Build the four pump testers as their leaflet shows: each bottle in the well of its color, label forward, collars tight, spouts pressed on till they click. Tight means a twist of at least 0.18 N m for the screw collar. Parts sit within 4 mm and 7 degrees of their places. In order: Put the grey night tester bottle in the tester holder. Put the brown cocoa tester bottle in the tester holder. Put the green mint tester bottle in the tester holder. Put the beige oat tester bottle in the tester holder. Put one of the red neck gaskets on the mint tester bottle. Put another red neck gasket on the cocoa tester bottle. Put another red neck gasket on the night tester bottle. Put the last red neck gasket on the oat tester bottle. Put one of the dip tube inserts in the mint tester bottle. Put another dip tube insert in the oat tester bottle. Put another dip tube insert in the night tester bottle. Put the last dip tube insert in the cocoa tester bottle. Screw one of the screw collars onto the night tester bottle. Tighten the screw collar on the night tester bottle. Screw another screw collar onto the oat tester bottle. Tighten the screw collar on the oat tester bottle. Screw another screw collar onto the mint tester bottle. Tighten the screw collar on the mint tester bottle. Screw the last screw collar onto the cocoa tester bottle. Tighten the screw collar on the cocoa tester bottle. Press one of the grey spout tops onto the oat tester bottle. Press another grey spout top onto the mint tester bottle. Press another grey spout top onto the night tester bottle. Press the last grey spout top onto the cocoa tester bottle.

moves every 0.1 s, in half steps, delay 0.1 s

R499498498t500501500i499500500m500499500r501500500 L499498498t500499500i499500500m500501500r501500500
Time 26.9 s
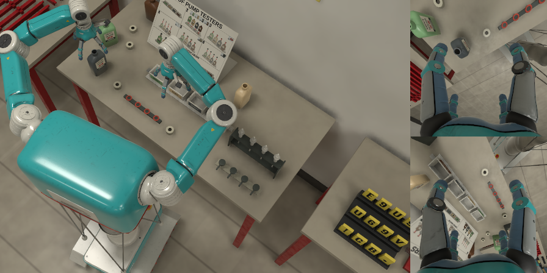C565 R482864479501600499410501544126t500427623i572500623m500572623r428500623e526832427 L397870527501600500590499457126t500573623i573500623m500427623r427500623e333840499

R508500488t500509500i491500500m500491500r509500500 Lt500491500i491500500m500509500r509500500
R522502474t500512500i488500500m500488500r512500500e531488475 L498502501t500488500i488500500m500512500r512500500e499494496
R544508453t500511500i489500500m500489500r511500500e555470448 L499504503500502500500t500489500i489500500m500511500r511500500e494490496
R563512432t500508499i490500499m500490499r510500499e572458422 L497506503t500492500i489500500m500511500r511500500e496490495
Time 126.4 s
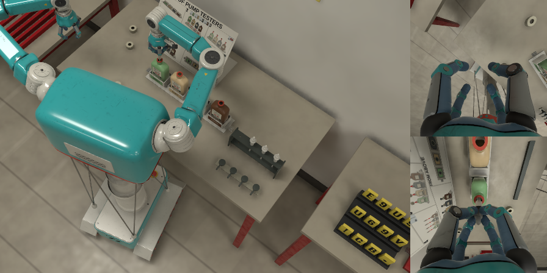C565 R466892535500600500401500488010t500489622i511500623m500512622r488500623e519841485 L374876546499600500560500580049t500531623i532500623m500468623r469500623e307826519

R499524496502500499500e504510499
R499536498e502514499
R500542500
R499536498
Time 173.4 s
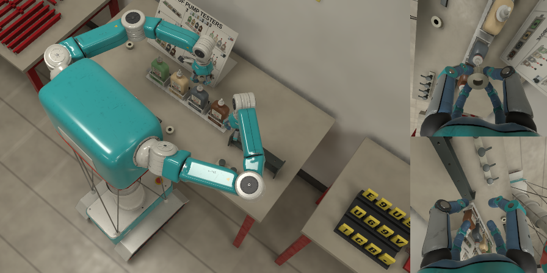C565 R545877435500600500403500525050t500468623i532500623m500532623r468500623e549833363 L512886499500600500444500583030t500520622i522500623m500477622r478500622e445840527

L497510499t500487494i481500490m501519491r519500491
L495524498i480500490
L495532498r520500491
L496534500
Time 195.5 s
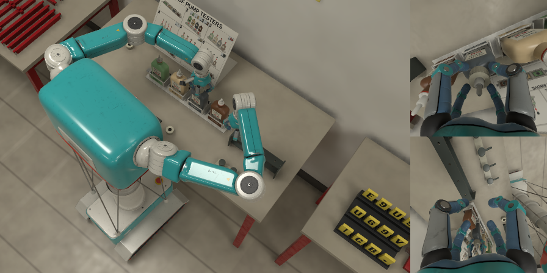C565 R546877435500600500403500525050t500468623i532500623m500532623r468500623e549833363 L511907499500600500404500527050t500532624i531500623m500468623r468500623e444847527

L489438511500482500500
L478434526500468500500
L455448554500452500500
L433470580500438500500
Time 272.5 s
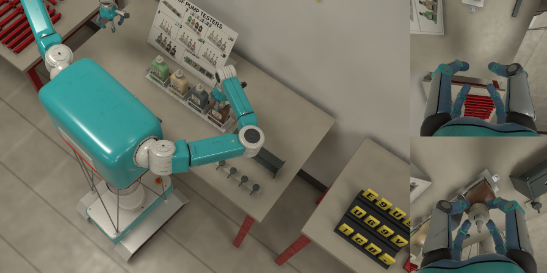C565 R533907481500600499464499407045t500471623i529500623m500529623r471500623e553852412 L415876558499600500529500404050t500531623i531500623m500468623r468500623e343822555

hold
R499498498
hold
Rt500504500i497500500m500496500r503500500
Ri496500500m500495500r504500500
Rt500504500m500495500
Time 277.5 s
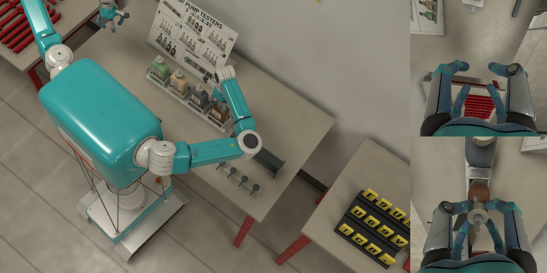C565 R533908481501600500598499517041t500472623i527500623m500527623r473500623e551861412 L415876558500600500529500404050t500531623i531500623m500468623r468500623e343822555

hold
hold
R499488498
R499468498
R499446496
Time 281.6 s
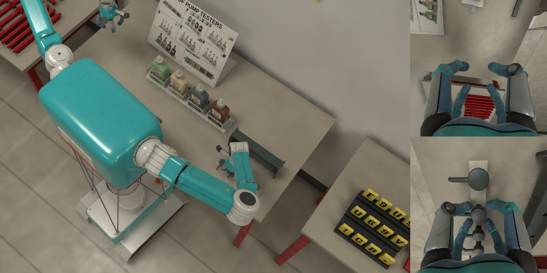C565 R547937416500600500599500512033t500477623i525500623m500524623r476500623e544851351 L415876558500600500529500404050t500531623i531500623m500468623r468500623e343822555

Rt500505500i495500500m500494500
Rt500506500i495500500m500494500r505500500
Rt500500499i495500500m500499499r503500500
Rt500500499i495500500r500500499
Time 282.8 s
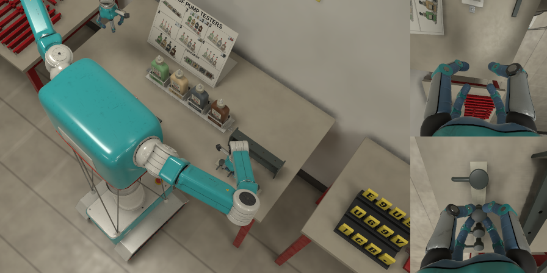C565 R546931417500600500599500512023t500483623i518500623m500519623r481500623e544847351 L415876558500600500529500404050t500531623i531500623m500468623r468500623e343822555

R461428565
R451434584
R446440592
R444446593
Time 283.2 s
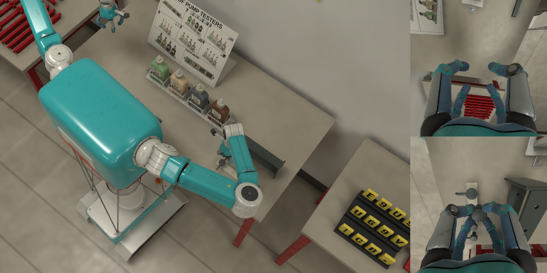C565 R539918429500600500599500512023t500483623i518500623m500519623r481500623e548850359 L415876558500600500529500404050t500531623i531500623m500468623r468500623e343822555

R442446594
R443446596
R443446596
R441446596
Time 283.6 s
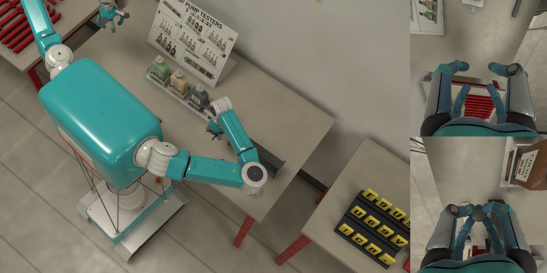C565 R526906452501600500599500512023t500483623i518500623m500519623r481500623e555858390 L415876558500600500529500404050t500531623i531500623m500468623r468500623e343822555

R442448594e493486625
R442450594501500502500m499485494e484460622
R443452596e478458612
R441454596e465460613
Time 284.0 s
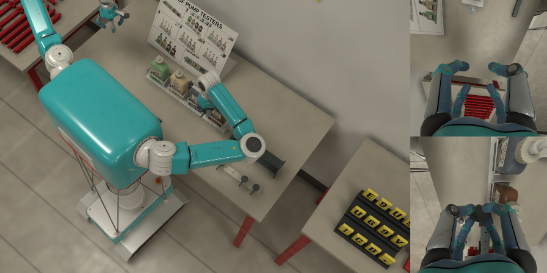C565 R514895473500600500599500512023t500483623i518500623m500519623r481500623e552852416 L415876558500600500529500404050t500531623i531500623m500468623r468500623e343822555

R439458597e456452607
R440462599e448456602
R439470601i487500494m499484493r514500493
R440478599t500512495i485500493m499482492r516500493
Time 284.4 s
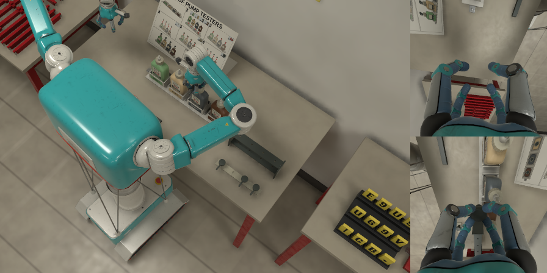C565 R501887495500600499599500512023t500483623i518500623m500519624r481500623e540843439 L415876558499600500529500404050t500531623i531500623m500468623r468500623e343822555

R443482596t500513494i484500492m499481491r518500491
R451488582t500514493i483500491m499480490r519500491
R463496560m499480490
R477500535m499480490
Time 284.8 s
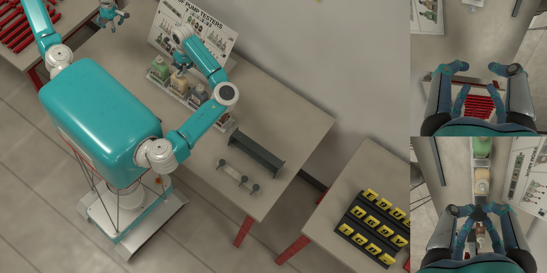C565 R490885514500600499599500512022t500483623i518500623m500519624r481500623e526841454 L415877559499600500529500404050t500531623i531500623m500468623r468500623e343822555

R491500514
hold
hold
hold
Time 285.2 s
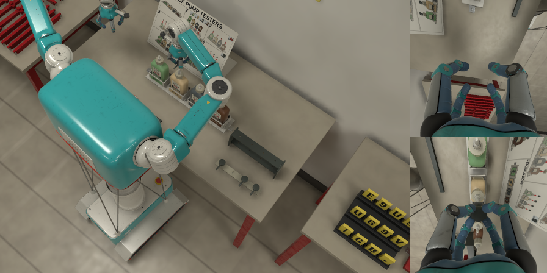C565 R488885517500600500599500512022t500483623i518500622m500519624r481500623e524841455 L415876558499600500529500404050t500531623i531500623m500468623r468500623e343822555

hold
R497506497
R496516495
R497524497
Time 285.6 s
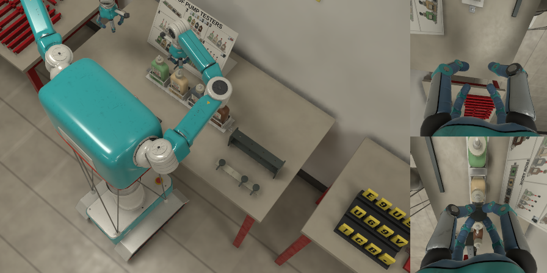C565 R488886517500600500599500512022t500483623i518500622m500519624r481500623e524842455 L415876558500600500529500404050t500531623i531500623m500468623r468500623e343822555

R497524499
R497524499m499480490r519500490
R499522498m499480490
R499520498m499480490
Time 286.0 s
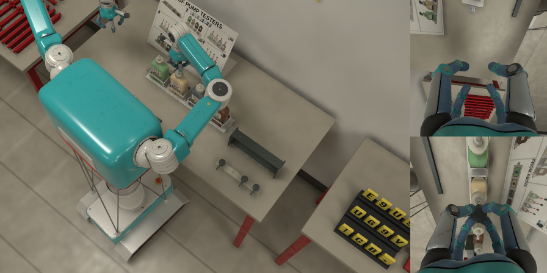C565 R488892517500600500599500512022t500483623i518500622m500519624r481500623e525846455 L415876558500600500529500404050t500531623i531500623m500468623r468500623e343822555

R499516498m499480490
R499508498m499480490
Rm499480490
Rm499480490
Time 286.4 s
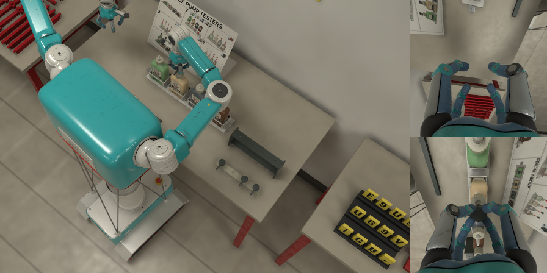C565 R488895517500600500599500512023t500483623i518500622m500519624r481500623e525847455 L415876558500600500529500404050t500531623i531500623m500468623r468500623e343822555

Rm498480490
R499498498t500517491i480500488m499476487r522500487
R499502498t500524485i470500479m499467478r532500478
R499504498t500526484i468500477m499464475r534500476
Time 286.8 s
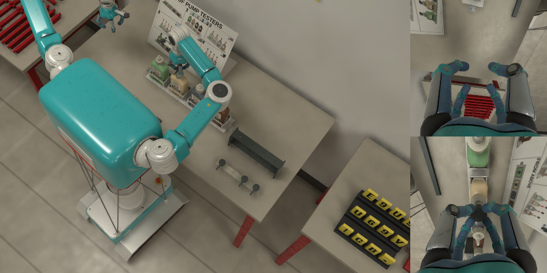C565 R488895517500600500599500512022t500483623i518500622m500519624r482500623e525847454 L415876558500600500529500404050t500531623i531500623m500468623r468500623e343822555

R499508498t500526483m499464475
R499512498m499464475
R500516500m499464475
R500520500m499464475
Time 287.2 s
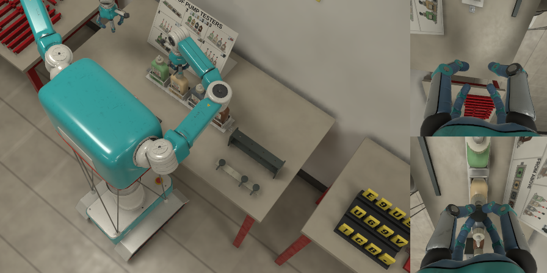C565 R488896517500600501599500512022t500484623i517500622m500519623r482500622e525848454 L415876558500600500529500404050t500531623i531500623m500468623r468500623e343822555

R501522497m499464475
R501522497
hold
hold
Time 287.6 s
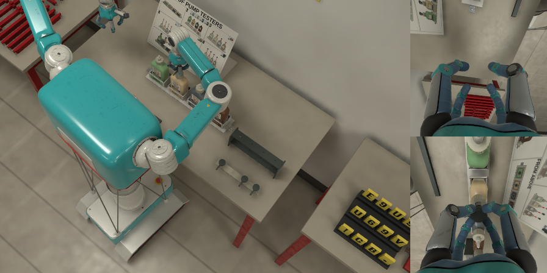C565 R488896517500600501599500512022t500484623i517500622m500519623r482500622e525848454 L415876558500600500529500404050t500531623i531500623m500468623r468500623e343822555

R501516497
R501508497
R502500499
R501492497e498490505
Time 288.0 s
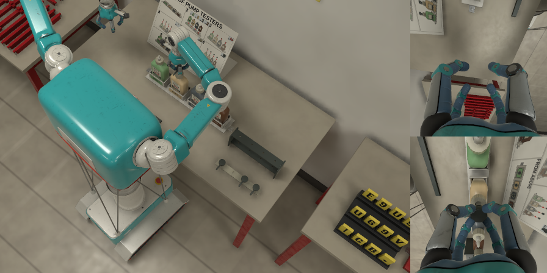C565 R487896517500600501599500512022t500484623i517500622m500519623r482500622e525848455 L415877558500600500529500404050t500531623i531500623m500468623r468500623e343822555

R501490497e502490499
R499488498e502490499
R497490499e500494500
hold
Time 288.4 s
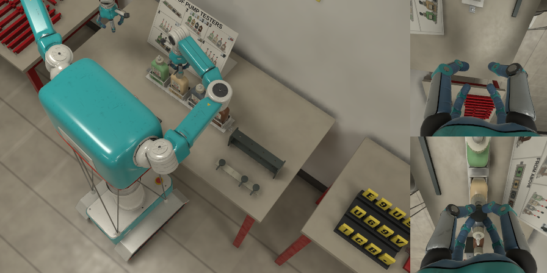C565 R488895517500600500599500512022t500484623i517500622m500519623r482500622e525846455 L415876558499600500529500404050t500531623i531500623m500468623r468500623e343822555

hold
hold
hold
R499500498
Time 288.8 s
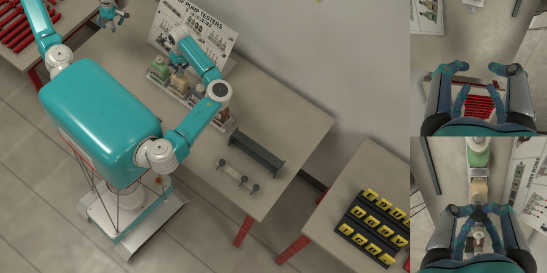C565 R488894517500600500599500512022t500484623i517500622m500519623r482500622e525846455 L415876558500600500529500404050t500531623i531500623m500468623r468500623e343822555

R499506498
R499508498
R497504499
hold
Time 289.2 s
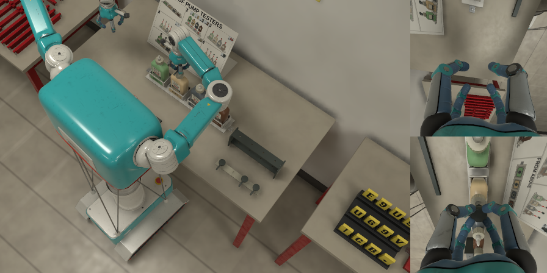C565 R488896517500600500599500512022t500484623i517500622m500519623r482500622e525846454 L415876558499600500529500404050t500531623i531500623m500468623r468500623e343822555

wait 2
Rt500514493i482500491m500479490r519500491
Rt500501500i499500500m500499500r501500500
Rt500499500i501500500m500501500r499500500
Rt500498500i502500500m500502500r498500500
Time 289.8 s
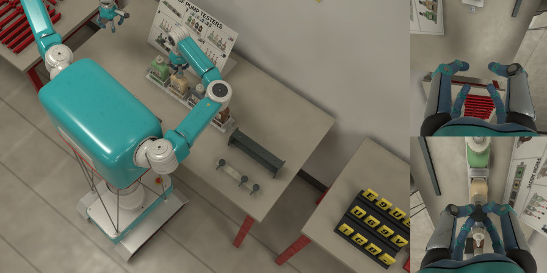C565 R488896517500600500599500512024t500482624i519500623m500520624r481500623e525846455 L415876558500600500529500404050t500531623i531500623m500468623r468500623e343822555

Rt500497499i503500499m500503499r497500499
Rt500491499i508500499m500507499r492500499
Rt500489499i512500500m500509499r490500500
Rt500492500i509500501m500506500r494500501
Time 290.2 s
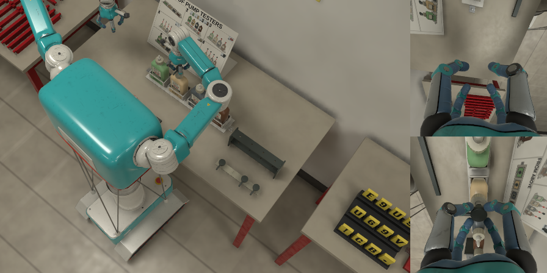C565 R488896517500600500599500512038t500474623i525500622m500526623r474500622e525847455 L415876558499600500529500404050t500531623i531500623m500468623r468500623e343822555

Rt500497500i503500501
R500498500
R501486497
R502466493
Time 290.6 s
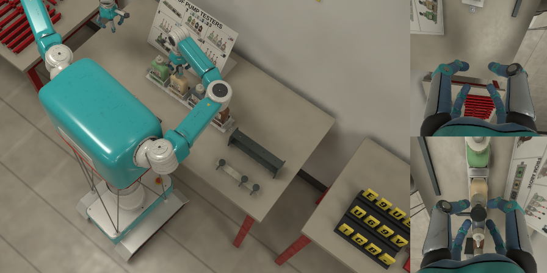C565 R488895517500600500599500512044t500471623i529500623m500529623r471500623e525846454 L415876558500600500529500404050t500531623i531500623m500468623r468500623e343822555

R509456475
R524462447
R541476419
R554494397
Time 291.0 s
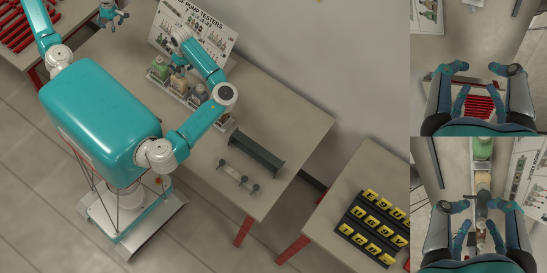C565 R493888506500600501599500512044t500471623i528500623m500529623r472500623e534844447 L415876558500600500529500404050t500531623i531500623m500468623r468500623e343822555

R559512387
R558522385
R557534389
R554546393497500499500
